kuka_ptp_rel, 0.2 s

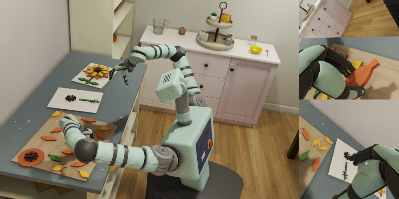R joints 142 67 -83 105 -118 105 -144, 514 -110 331, 0 0 -100, 100 0 0, 81, tips 13 -10 103, 18 89 104, 3 90 105. L joints 116 67 -104 93 -52 67 85, 535 145 77, 0 -1 -100, 23 97 -1, 26, tips 13 -17 105, 18 -56 105, 3 -56 105. Torso joints 131. Base. Camera -161 1125 1173, 31 -77 -56, -90 -43 10

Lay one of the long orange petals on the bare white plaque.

R: PTP_REL {A1 -0.23, A2 0.26, A3 0.00, A4 0.00, A5 0.05, A6 -0.22, A7 -0.13}
L: PTP_REL {A1 0.01, A2 -0.35, A3 -0.01, A4 -0.29, A5 -0.01, A6 0.05, A7 0.09}
L: GRIP(11.7)
SET_base({forward 2.2, left -4.1, turn_left -0.14})
